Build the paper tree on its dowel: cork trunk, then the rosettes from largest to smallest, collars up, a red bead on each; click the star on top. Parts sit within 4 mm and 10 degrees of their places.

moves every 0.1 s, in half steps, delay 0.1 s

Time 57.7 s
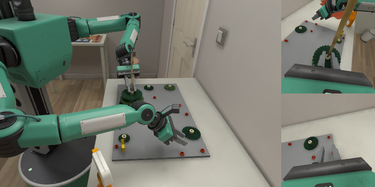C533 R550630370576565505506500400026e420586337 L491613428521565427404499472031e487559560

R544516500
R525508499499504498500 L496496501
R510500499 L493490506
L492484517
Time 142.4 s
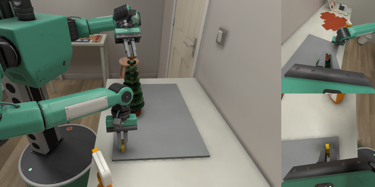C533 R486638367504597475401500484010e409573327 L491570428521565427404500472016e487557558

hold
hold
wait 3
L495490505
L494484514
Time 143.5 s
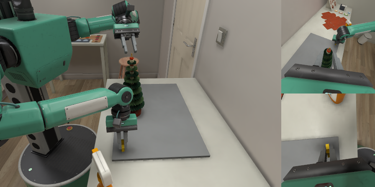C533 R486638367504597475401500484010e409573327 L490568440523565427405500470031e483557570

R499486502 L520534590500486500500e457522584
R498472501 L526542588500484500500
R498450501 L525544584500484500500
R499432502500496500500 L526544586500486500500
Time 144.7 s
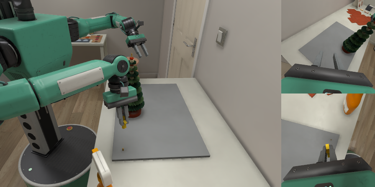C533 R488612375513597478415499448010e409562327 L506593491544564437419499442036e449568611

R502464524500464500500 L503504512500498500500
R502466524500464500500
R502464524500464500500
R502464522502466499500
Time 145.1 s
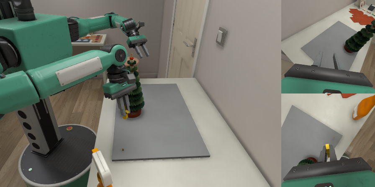C533 R489604381519597482435499424010e410558328 L507595494545564438419499441036e446569613

R502464522502466499500
R502466522500464500500
R501466525500464500500
R501464525500464500500
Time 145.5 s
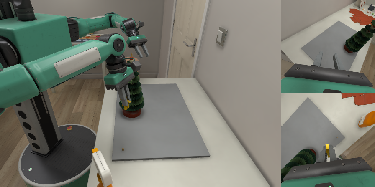C533 R490597385522597488455499411010e410556328 L507595493545564438419499441036e446569613

R501464525500464500500
R502464524501464498500e506486507
R501466525502466499500e506486507
R501464525500464500500e506486507
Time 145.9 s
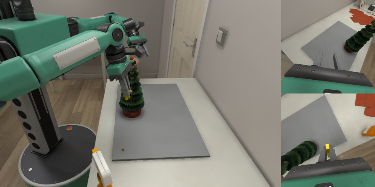C533 R491590391525597495481500402010e411553329 L507594493545564438419499441036e446568613

R501464525500464500500
R501464525500464500500
R500464523500464500500
R500464523500464500500
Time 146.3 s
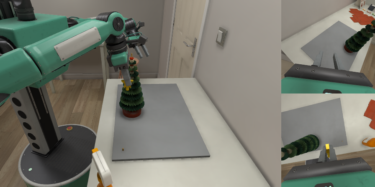C533 R491581397525597502512499401010e413550332 L507595493545564438419499441036e446569613

R498464523500464500500
R499464525502464499500
R499464525502466499500
R498466523500466500500
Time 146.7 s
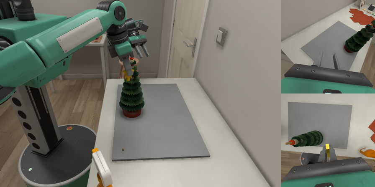C533 R492575402523597509536500407010e415548333 L507595493545564438419499441036e446569613

R498464523500464500500
R499464525499462498500
R498464523499464498500
R496464524500464500500
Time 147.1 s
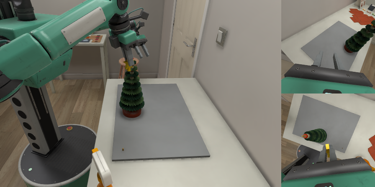C533 R492567408521597515560499420010e418546337 L507595493545564438419499441036e446569613

R498464523500466500500
R498464523500464500500
R496464524500464500500
R496466524502464499500
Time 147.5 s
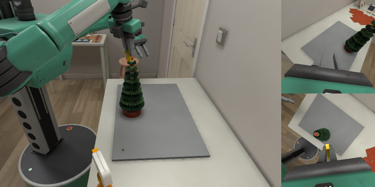C533 R492559413515597519579500439010e422544341 L507595494545564438419499441036e446569613

R498470523500464500500
R497476526500464500500
R497484528500464500500
R498492530500466500500
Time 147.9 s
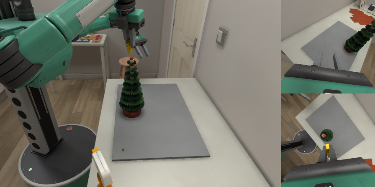C533 R492553420508597523594500467010e428542348 L507595494545564438419499441036e446569613

R498500530500468500500e519498524
R497504528502470499500e511490518
R497506526502474499500e507484517
R496508524500476500500e509492518
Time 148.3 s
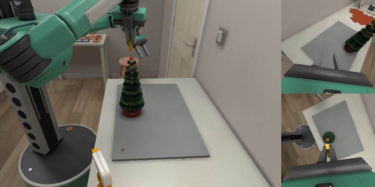C533 R492554426503597525599500487010e430540351 L507595494545564438419499441036e446568613

R499508525500476500500
R498508523500478500500 L498498499
R497506518500484500500
R496502509499490498500
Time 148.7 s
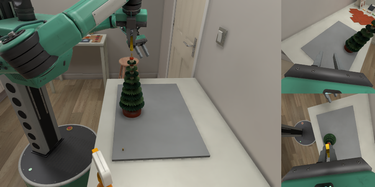C533 R492556432498597525600501505010e433540356 L507595494545564438419499441036e446569613

hold
R498498499500498500500
R498498499
hold
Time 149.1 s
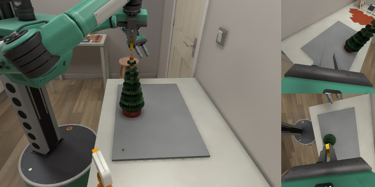C533 R492556432498597525600500508010e434540357 L507595493545564438419499441036e446569613

R498500499502500499495
R496506499
R496512499
R498516499
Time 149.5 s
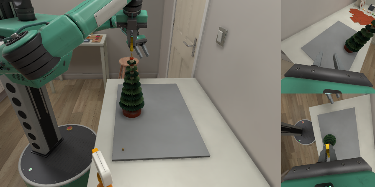C533 R492558432498597525600500508009e434541356 L507595493545564438419499441036e446569613

R498518499
R496518499
R496518499
R498516501
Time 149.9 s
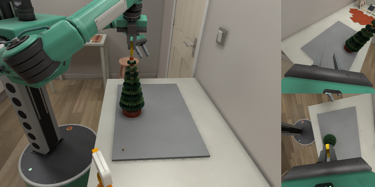C533 R492562432498597525600500508009e434544355 L507595493545564438419499441036e446569613

R498512501
R497514503500500500500
R497520503
R499524502
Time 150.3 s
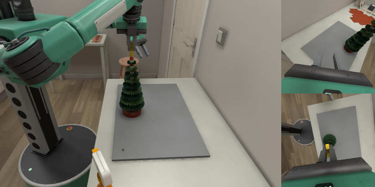C533 R492563432499597525600500507010e434544355 L507594494545564438419499441036e446569613

R499528502
hold
hold
R498516501
R498510501
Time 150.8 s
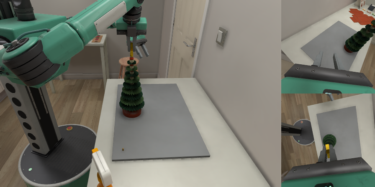C533 R492563432498597526600500507010e434544355 L507595493545564438419499441036e446569613

R498502499
R498496499
R498494499
hold
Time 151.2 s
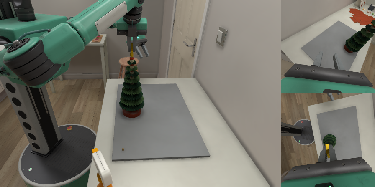C533 R492563432498597526600500508010e434544355 L507595493545564438419499441036e446569613

hold
R496498499500500500540 L496498499500500500540
L498498499500500500540
R498500499 L498498499500500500540
R499500496498500499540 L498498499500500500540
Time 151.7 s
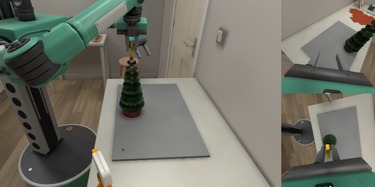C533 R492563432498597526600500508043e434544355 L507595493545564438419499441079e446569613

R498498486500500500540 L498498499500500500524
R497494474500500500540
R499492452
R500492432
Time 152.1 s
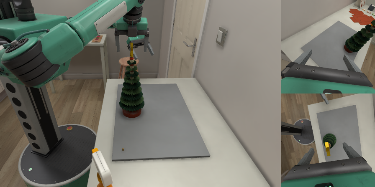C533 R492563430498597525600500508109e433544353 L507595494545564438419499441110e446569613

R497494414
R494498402e458494451
R491502399e449484450
R489502399e454496454
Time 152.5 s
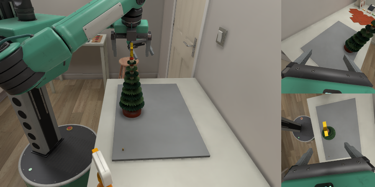C533 R492562412498597525600500508110e426545344 L507595493544564438419499441110e446569613

R491504407e463508462
R493504423
R493504446
R493500469
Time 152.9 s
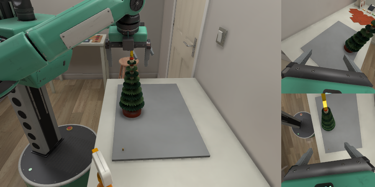C533 R491563391498597525600500507110e416545335 L507595493545564438419499441110e446569613

R496498486
R497498497
hold
R498500499
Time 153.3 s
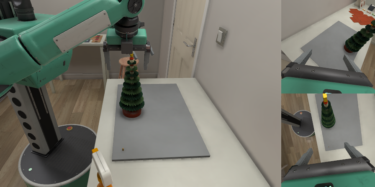C533 R490563388498597525600501508110e415545334 L507595493545564438419499441110e446569613

hold
hold
hold
hold
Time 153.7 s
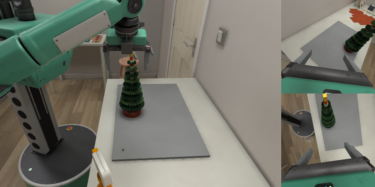C533 R490564388498597525600501508110e415545334 L507595493545564438419499441110e446569613

hold
hold
hold
hold
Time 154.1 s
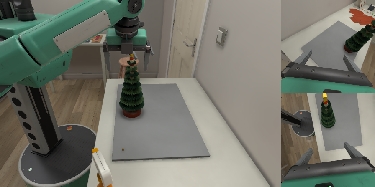C533 R490564388498597525600501508110e415545334 L507595493545564438419499441110e446569613

done
